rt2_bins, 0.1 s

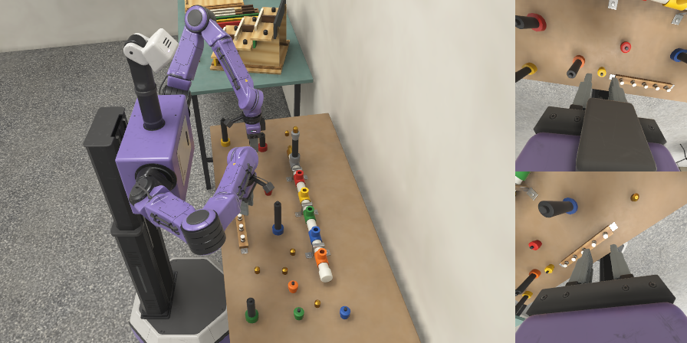R 332 -129 987, 0 0 -100, -31 -95 0, 34. L 349 172 994, 0 0 -100, 14 -99 0, 34. Base. Camera 435 -1176 2146, -4 72 -69, 100 2 -4

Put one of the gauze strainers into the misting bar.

0 123 136 112 127 128 159 163 128 128 124 128 128 129 163 128 128 128
